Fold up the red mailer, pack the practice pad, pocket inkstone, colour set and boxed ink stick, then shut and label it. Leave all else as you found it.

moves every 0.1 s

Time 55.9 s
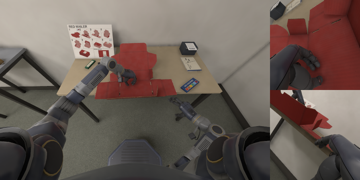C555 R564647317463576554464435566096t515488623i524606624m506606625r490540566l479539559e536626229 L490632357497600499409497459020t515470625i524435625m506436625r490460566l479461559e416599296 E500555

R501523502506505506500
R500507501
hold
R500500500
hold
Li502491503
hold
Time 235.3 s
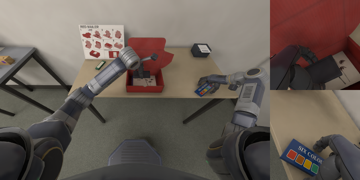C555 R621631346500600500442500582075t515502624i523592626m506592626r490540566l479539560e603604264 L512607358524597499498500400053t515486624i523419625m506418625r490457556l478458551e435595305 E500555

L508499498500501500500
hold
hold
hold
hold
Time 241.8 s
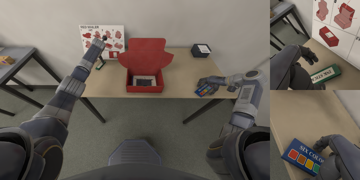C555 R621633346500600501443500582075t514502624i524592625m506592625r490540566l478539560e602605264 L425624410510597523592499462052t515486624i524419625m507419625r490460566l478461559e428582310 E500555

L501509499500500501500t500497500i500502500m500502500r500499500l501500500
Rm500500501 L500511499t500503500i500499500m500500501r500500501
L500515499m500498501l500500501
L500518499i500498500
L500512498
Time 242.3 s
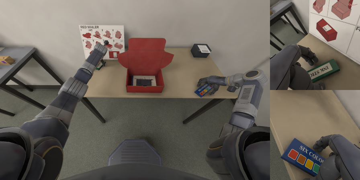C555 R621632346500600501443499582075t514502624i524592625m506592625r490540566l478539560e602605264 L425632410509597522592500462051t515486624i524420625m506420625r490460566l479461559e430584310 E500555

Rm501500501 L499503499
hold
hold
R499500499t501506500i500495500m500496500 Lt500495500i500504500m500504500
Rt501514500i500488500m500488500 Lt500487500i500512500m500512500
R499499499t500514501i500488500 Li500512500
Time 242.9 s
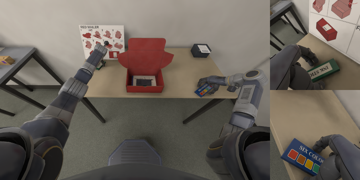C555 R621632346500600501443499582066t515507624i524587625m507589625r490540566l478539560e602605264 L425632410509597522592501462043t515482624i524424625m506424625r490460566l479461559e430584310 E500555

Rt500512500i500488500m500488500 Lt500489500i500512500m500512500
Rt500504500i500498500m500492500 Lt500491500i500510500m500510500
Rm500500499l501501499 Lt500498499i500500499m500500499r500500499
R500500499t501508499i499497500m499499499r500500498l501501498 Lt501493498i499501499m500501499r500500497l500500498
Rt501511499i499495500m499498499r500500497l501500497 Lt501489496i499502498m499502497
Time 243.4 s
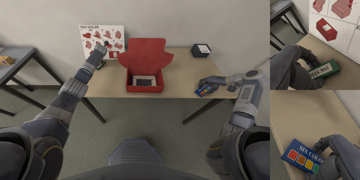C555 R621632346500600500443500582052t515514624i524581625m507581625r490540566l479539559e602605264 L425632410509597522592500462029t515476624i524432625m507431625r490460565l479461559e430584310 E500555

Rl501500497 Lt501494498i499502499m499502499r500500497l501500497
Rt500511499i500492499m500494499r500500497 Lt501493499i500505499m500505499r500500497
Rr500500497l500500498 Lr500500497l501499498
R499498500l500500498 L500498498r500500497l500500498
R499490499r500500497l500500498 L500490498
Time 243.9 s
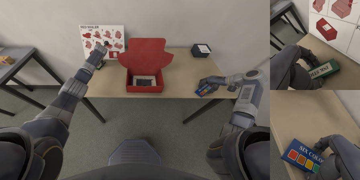C555 R621632346500600500443500582051t515514624i524580625m506580625r490540561l479539555e602605264 L425632409509597522592500462028t515475624i524432625m507432625r490460561l479460555e430584310 E500555

R499478499 L499480499t500492498m499503499r500500497l500500498
R500464499t501512498r500501497l500501498 L499465499
R499457499 L499458499e494483506
R499470499 L499470499r500499499l500499498
R499489499t501512499r499501499l500501498
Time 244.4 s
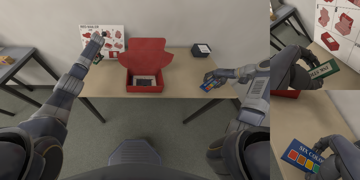C555 R621616346500600500443500582051t515514624i524580625m506580625r490540558l479540552e606599267 L425616410509597523592501462028t515475624i524432625m506432625r491460558l479460553e427579311 E500555

hold
Lr499499499l500499499
R496498499500501500500r500501499
R477495501500504500500e494507497
R456492504500507500500e488514497 Lr500498499
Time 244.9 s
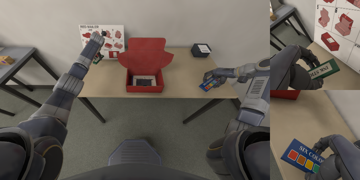C555 R617616346500600500445500584051t515514624i524580625m506580625r490542556l478541551e604601266 L425616410509597522592500462028t515475624i524432625m506432625r490459557l478458551e427579311 E500555

R445490505500509500500r500502499l500501500
R444489506500509500500
R445489506501509500500
R446490505500509501500
R446491505500509501500
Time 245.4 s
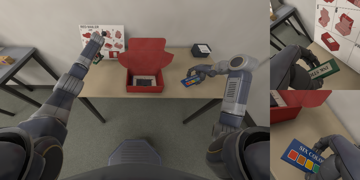C555 R591611349500600500459500591051t515514624i524580625m506580625r490543556l478542551e596608268 L425617410509597522592500462028t515475624i524432625m506432625r490457556l478458551e427579311 E500555

R446491505500509500500
R445492505500509500500e489501515
R445494505500509501500
R446496505500509501500
R446497505500509500500
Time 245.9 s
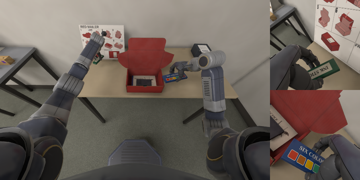C555 R559608353500600500476500597051t515514624i524580625m506580625r490543556l478542551e588609276 L425617410509597522592500462028t515475624i524432625m506432625r490457556l478458551e427579311 E500555

R445498505500509500500
R445498505500509500500
R446499505500509500500e479491527
R446499505501509500500e476489527
R446499505501509501500e471488527
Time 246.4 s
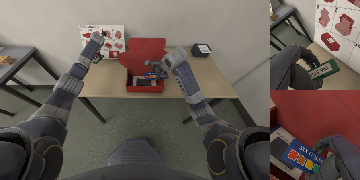C555 R529607356500600500493500600051t515514624i524580625m506580625r490543556l478542551e577606290 L425617409509597522592500462028t515475624i524432625m506432625r490457556l478458551e428579311 E500555

R449499505500508501500e469488525
R469499503500505500500e480491515
R490499500
hold
hold
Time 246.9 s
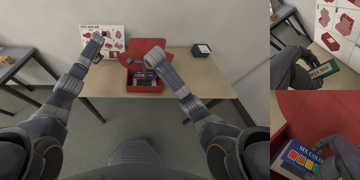C555 R515607358500600500501500600051t515514624i524580625m506580625r490543556l478542551e568602297 L425617409509597522592500462028t515475624i524432625m506432625r490457556l478458551e428579311 E500555

Rt502512499i498493500
hold
R501499499
R502499499
hold
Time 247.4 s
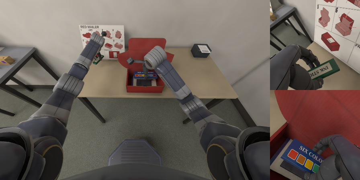C555 R515607358500600500501500600051t516514625i523580626m506580625r490543556l478542551e568602297 L425617409509597522592500462028t515475624i524432625m506432625r490457556l478458551e428579311 E500555

hold
hold
R499517501500501500500
R498534502
R499538502
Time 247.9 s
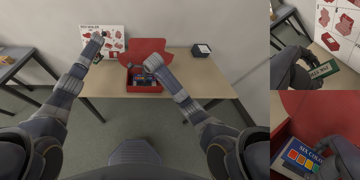C555 R515617359500600500502500600051t516514625i523580626m506580625r490543556l478542551e568606294 L425617409509597522592500462028t515475624i524432625m506432625r490457556l478458551e428579311 E500555

R499532502t500512499i500493499m501496500
R500524501
R500517499
R500508499
hold
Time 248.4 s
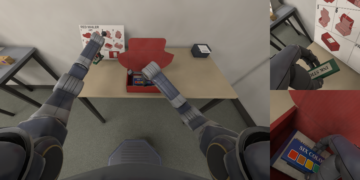C555 R515627359500600500502500600051t515515625i523580626m507580626r490543556l478542551e568611288 L425617410509597522592500462028t515475624i524432625m506432625r490457556l478458551e428579311 E500555

hold
Rt500509499i500495500m500496500 L512497485500505500500
R501501499t500503500i500498500m500499500 L523494470500511500500
Rt500499500i500501500m500501500 L528493461500514500500t502491498i499504499
Rt500498500i500502500m500503500 L531493458500515500500t502490498i499505499m501505498
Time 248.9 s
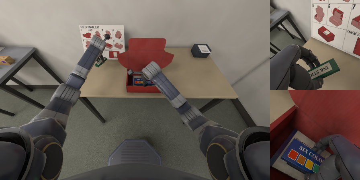C555 R515627359500600500502500600053t515513625i524581626m507581626r490543556l478542551e568611288 L435615397512597521585501448028t515475624i524432625m506432625r490457556l478458551e422588305 E500555

R500487498t500497500i500503500m500504500e502493509 L533493457499516500500t502489498
R500464497t500496500i500504500m500504500e501484520 L533493457499516500500i499506499
R502453496500501502500t500492500i500507500m500506500r500498504l500498503e500481521 L533493457499517500500e492516484
R506457494501501504500t500494500l501497505e501485515 L533492457499517500500m499505499e494513485
R513469494502502508500m499503500r500498507l500499503 L534492458499516500500e497512487
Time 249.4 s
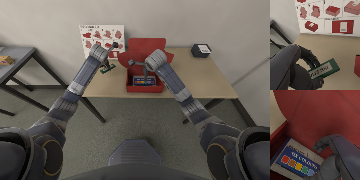C555 R516609358496600501503499600068t515506625i524588626m507588626r490541559l478540554e569605295 L453611374518597517566501425028t516475624i523432625m507432625r490457556l478458551e417599294 E500555

R521482496503504513500r500500504l501499505 L534493458499516500500e500511489
R526491498503505516500r500500504 L536494462499516500500e502509493
R528494498503504517500r500500502l501499504 L538495467499516500500e505506498
R527494498504504517500r500500502 L541495475500517500500e508502503
R527494498504505517500 L544496482500517499500t500491498i499505499m500504499e511498508
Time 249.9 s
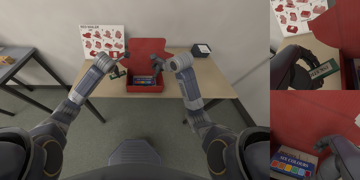C555 R529604357466594509512495599069t515505625i524589626m506589626r490541565l479539559e575612283 L473608357522597511540501408028t516475624i523432625m506432625r490457556l478458551e418603292 E500555

R526494498504505517500r500499501 L547498490499516499500t500492498i499504499m500503499e515495513
R526493498504505517500r500499501 L549498497499516500500e519492516
R526492499503505517500 L552498501500516500500e521489518
R524492501503505517500 L552499503500516500500e522488518
R522490502504505516500 L552499505500516500500t500491498i500505499m500504498e524488517
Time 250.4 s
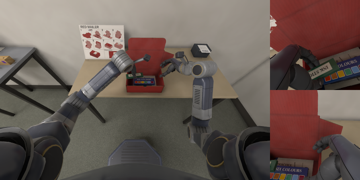C555 R541599358440578519524494597069t515505625i524589626m506589626r490540566l479539559e575619271 L501607357523597502511500401028t515475624i523432625m506432625r490457556l478458551e428599300 E500555

R520488503504505516500 L552499505501515499500t500489498i500506499m500505498e526487515
R519487505504505517500 L539499503501511499500
R518486506504505517500 L517499501
R517485507504505517500 L502499500500501499500
R515484507504505517500 Lt500492498i499504499m500503499
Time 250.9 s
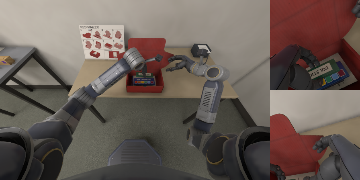C555 R551591362421553531534496594069t515505625i524589626m506589626r490540566l479539559e574621267 L514607358524597499498500400028t515475624i523432626m507432625r490457556l478458551e437595305 E500555

R516484507504505517500
R516484507504505517500 Lt501492498
R512488505502504513500
R505494502
hold
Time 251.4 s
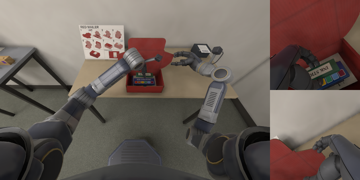C555 R557585365414534538540501591069t515505625i524589626m506589626r490540566l479539559e573621266 L514607358524597499498500400028t515475624i523432626m507432625r490457556l478458551e436595305 E500555

hold
L499499499
hold
hold
R497499499
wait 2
R499499499501500500500
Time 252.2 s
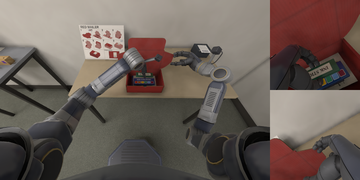C555 R556585365414534538540500591069t515505625i524589626m506589626r490540566l479539559e573621266 L514607358524597499498500400028t515475624i523432626m507432625r490457556l478458551e436595305 E500555

hold
L499504500
L500522502
L501538504500499500500
R499500499 L501536502
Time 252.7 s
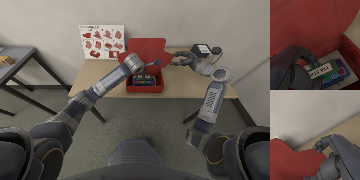C555 R556584365414534538540500591069t515505625i524589626m506589626r490540566l479539559e573622266 L514616359524597499498500400028t515475624i523432626m507432625r490457556l478458551e436599302 E500555

L500525500
L500511499i500504499
L500503499
L500500499
hold
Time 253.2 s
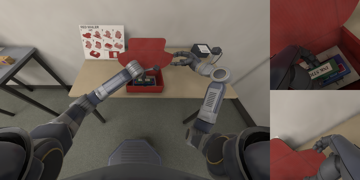C555 R556585365414534538540500591069t515505625i524589626m506589626r490540566l479539559e573622266 L515623360524597500499500400028t515475624i523432625m507432625r490457556l478458551e436602299 E500555

R499499496 Lt501494499i500503499
R499499483 Lt500498500i500501500m500501500
R500499470 Lt500501500i500499500m500499500
R500499465 Lt500502500i500497500m500497500
R499499468 L499495499t500503500i500496500m500496500e498496504
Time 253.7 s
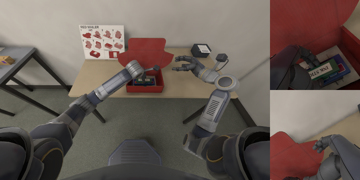C555 R556584353414534539541500591069t515505625i524589626m506589626r490540566l479539559e569625260 L515623359524597499499500400032t515477624i524430625m507430625r490457556l478458551e436602299 E500555

R499499481 L499475497t500504500i500495500m500495500e500488510
L496458496501499499500t500506500i500493500m500493500r500500503l500501501e500483513
R499500499 L486459496501498495500r500502506l501502505
R499500499 L473469497502496491500r500501504l500501504
L461478499503495487500r500502506l500500504
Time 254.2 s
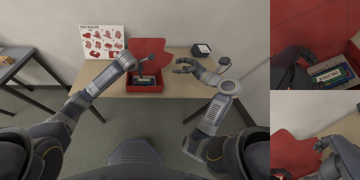C555 R556585350414534538540500591069t515505625i524589626m506589626r490540566l479539559e567626257 L507605358533594503503502400045t515483624i524423625m507423625r490458561l478460555e432598301 E500555

L455484501503494484500l500501504
L452487502503493483500r500502503l501501504e472522467
L453487503503493483500r500500502
L453487503503493484500
L454488502504494484500r500500501
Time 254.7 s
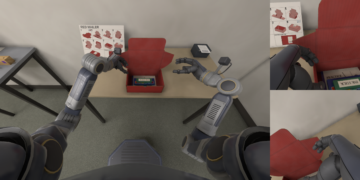C555 R556585350414534538540500591069t515505625i524589626m506589626r490540566l479539559e568626257 L483598361560579515517505402046t515484624i524423625m507423625r490460566l479461559e419610284 E500555

L454488502504494484500
L454488503503493483500
L454488503503493483500e496511475
L454488502504493484500e496509478
L454488502504493484500e499507481
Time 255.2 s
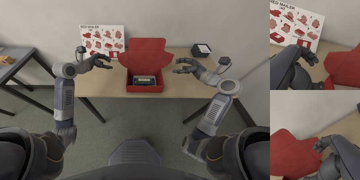C555 R556584350414534538540500591069t515505625i524589626m506589626r490540566l479539559e568625258 L458590363578555528531505405046t515484624i524423625m507423625r490460566l479461559e417618269 E500555

L455488503503493483500
L455488503503493483500
L459490502503494485500
L476493501502497491500
L493497499501499497500
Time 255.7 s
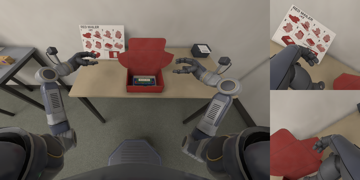C555 R556585350414534538540500591069t515505625i524589626m506589626r490540566l479539559e568626258 L440584365586534538540500409046t515484624i524423625m507423625r490460566l479461559e417620263 E500555

hold
L501500499
hold
hold
R501499499 L501500499
L502500499
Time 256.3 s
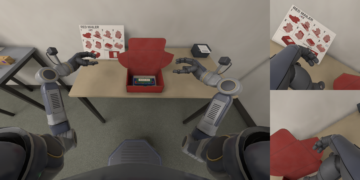C555 R556585350414534538540500591069t515505625i524589626m506589626r490540566l479539559e568626258 L440585365586534538541500409046t515484624i524423625m507423625r490460566l479461559e417620263 E500555

hold
hold
hold
B501498500
B504490499
B509477497
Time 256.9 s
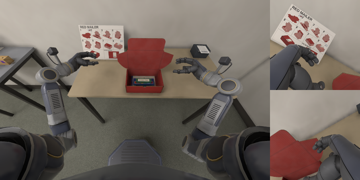C555 R557584350414534538540499591069t515505625i524589626m506589626r490540566l479539559e568626258 L441585365586533538541500409046t515484624i524423625m507423625r490460566l479461559e418620263 E500555

B513466496
B514465496
B510474497
B504489498
hold
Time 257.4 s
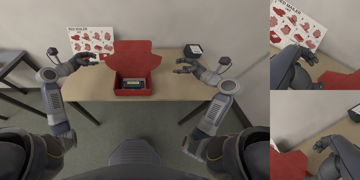C555 R556585350414534538540500592069t515505625i524589626m506589626r490540566l479539559e566625257 L440585364586534538541500409046t515484624i524423625m507423625r490460566l479461559e416620262 E500555

hold
hold
hold
hold
hold
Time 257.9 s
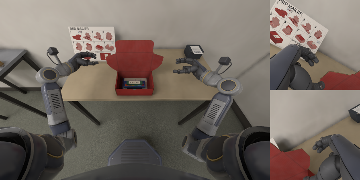C555 R556585350414534538540500591069t515505625i524589626m506589626r490540566l479539559e567625258 L440585365586534538541500409046t515484624i524423625m507423625r490460566l479461559e417620263 E500555

hold
hold
hold
hold
Lt500504501i500495501m499498501r500500502
Lt500513502i499485502m499490502r500501515l501503506
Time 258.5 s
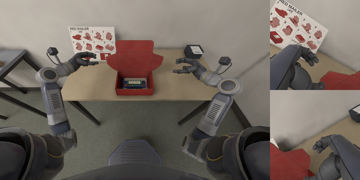C555 R556585350414534538540500591069t515505625i524589626m506589626r490540566l479539559e568625258 L440585365586534538541500409050t514486625i524420626m506421625r490460567l479461559e417620263 E500555

Lt500522500i498480500m498480501r498490540l500498529
Lt501523498i497482499m498476500r495456553l496473547
Lt501516497i498486497m498481498r496440539l493443539
Lm499490499r499446516l492441515
Lr502474501l497463497
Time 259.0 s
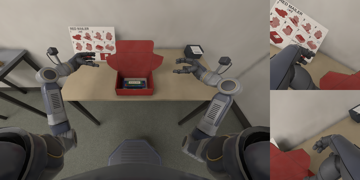C555 R556585350414534538540500591069t515505625i524589626m506589626r490540566l479539559e568625258 L440585365586534538541500409096t515511623i521398625m504394625r487401623l472407607e417620263 E500555

Li500497499r501487498l499483494
Ll500492496
Lr500496499
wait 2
Rt500498500i500503500m500501500r500500502
Rt500492500i499509500m499506500r500497513l501498506
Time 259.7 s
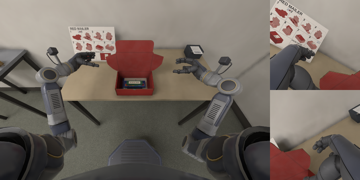C555 R556584350414534538540500591070t515505625i524590626m506589626r490540566l479539559e568625258 L440585365586534538541500409096t515512623i521395625m504394625r487393622l472397603e417620263 E500555

Rt500487499i498511500m499512500r498514542l500502529
Rt500486498i497510499m498515499r496546553l496527547
Rt500490498i498508498m498512499r497567539l493556539
Rr499553514l493560515
Rm500502500r501523500l497537498
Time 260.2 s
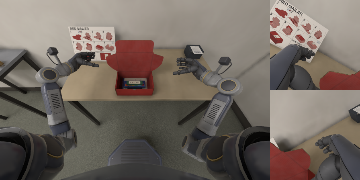C555 R556584350414534538540500591096t515488623i521605624m504606625r487601622l472593607e568625258 L440585365586534538541500409096t515512623i521395625m504394625r487393622l472397603e417620263 E500555

Rr501509499l500515495
Rl500507496
hold
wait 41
Rl499502499
hold
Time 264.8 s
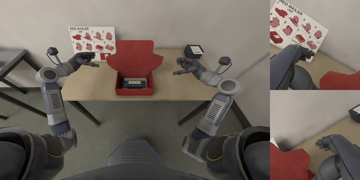C555 R556584350414534538540500591096t515488623i521605624m504606625r488607622l472603603e568625258 L440585365586534538541500409096t515512623i521395625m504394625r487393622l472397603e417620263 E500555

hold
hold
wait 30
R492503520t500513502i500488502m500492500r500492500l500495503 L514505507t500488501i500508501m500507500r500507500l500506503
R484506541t500518502i500483502m500488500r500488500l501491505 L525509513t500484501i500512501m500512500r500512500l500510505
R483507544i500485501m500488500r500489500l501491504 L520507510t499485501i500511500m500511500r500511500l500510505
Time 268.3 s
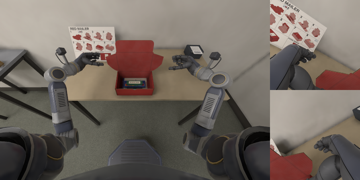C555 R552586361414534538540500592078t515501625i521592626m504597625r488598622l472598606e569624262 L447587369586534538540500409080t516499624i521406627m504403625r488402622l472405607e419621264 E500555

R487505534t500511500i500489500m500488500r500489500l501491504 L507502503t499488500m500512500r500511500l500512503
R492502520t500511500i500490500m500488500r500489500l500493503 L501499499t500487500i500507499m500512500r500511500l500511502
R496500509t500512500i500489500m500488500r500489500l500486502 Lt500487500i500511500m500512500r500511500l500513500
R498500503t500511500i500489500m500488500r500489500l500486501 Lt500488500i500512500m500512500r500512500l500511500
R497501501t500509500i500489500m500488500r500488500l500490500 Lt500490500i500512500m500512500r500512500l500510500
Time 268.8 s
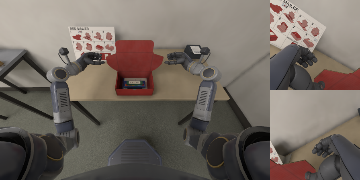C555 R549588370414534538540500592045t515517625i521576626m504579625r488581622l473579610e570622267 L448588369586534538541500409046t515481624i521420625m504421626r488419622l472424609e420621264 E500555

R493503502t500508500i500494500m500489500r500488500l500491499 L501500500t500493500i500512500m500512500r500512500l500505500
R487504504t500502500i500495500m500495500r500495500l500496500 L503501501t500500499i500502500m500501500r500506500l500501500
R482506507t500503500m500496500r500495500l500496500 L508503503t501494498i500504499m500502499r500505500l500501500
R480508508t500503499i500497499m500499500l500498500 L513505505t500501500i500501500m500501500
R487505505t501508498i500496499m500497499 L518506507t500496500i500505500m500504500
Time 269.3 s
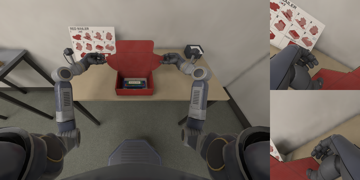C555 R541591373414534538540500592030t515524624i521568625m504570625r488571622l473572609e568623267 L452589371586534538541500409033t515476624i521428625m504428625r488430622l472428609e421621265 E500555

Rt500501500i500501500m500499500 L519506507t500494499i500505499m500504499
R500499499i500502500 L513504504t500501500i501500500m500501500
Lt500498500i500502500m500502500
Lt500504501i500498500m500499500
Lt500498500i500501500m500501500
Lt500502500m500499500
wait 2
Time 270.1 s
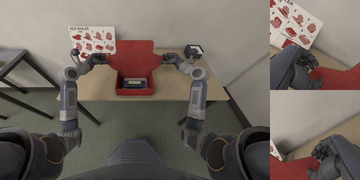C555 R540591373414534538540500591030t515524625i521570625m504569625r488570622l473572609e568623267 L456591373586534538541500409029t515475624i521431625m504430625r488430622l472428609e422621266 E500555

L499498499
Li500499500
L500499499m500501500
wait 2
Rt500506500i500496500m500495500r500494500l500495500 L500499498500499500500t500497500i500504500m500505500r500506500l500505500
R500499498500501500500
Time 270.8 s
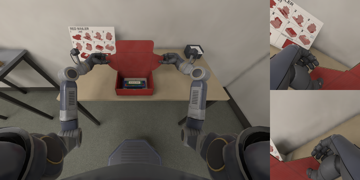C555 R540591373414534538540500591028t515525625i521569625m504568625r488569622l472571609e568623267 L456591373586534539541500409029t515475624i521431625m504432625r488431622l472429609e422621265 E500555

Rm500495500r500494500l500495500 L500500497500499501500t500497501i500504500m500505500r500506500l500505500
R500500498t500505500i500496500m500495500r500494500l500495500 L500500497500498501500t500498501i500504500m500505500r500506500l501506500
R500500498500501500500t500504500i500496500m500495500r500494500l500495500 Lt500497500i500504500m500505500r500506500l501506500
R500499497t500505500i500496500m500495500r500494499l500495500 L501499498500499500500t500495500i500504500m500505500r500506500l500506500
Rt500505500i500496500m500495500r500494499l500495500 L501499498500499500500t500495500i500504500m500505500r500500499l500506500
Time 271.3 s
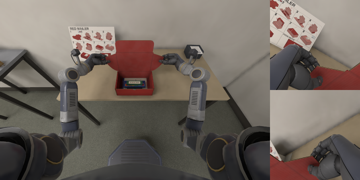C555 R540591373415534540542500591013t515533625i521562625m504560625r488559622l472562609e567623267 L456591372584535541544500410016t515470624i521438625m504440625r487441622l473438609e423622265 E500555

R500499498t500505500i500496500m500495500r500494500l500495500 L501500497500499500500t500496500i500504500m500505500l500506500
R500499498500501500500t500501500i500496501m500495500r499500500l500495500 L501500497500499500500t500495500i500504500m500505500l500506500
R500500498t500500499i500496500m500495499r500501500l500495500 L500499498500498500500t500495500i500504500m500505500l500505500
R499500497500502500500i500495500m500495500r500501499l500495500 L500499497500498500500t500495500i500504500m500500499
R499499496500504500500i500494500m500499500 L501500495500496500500t500495500i500505500m500499499
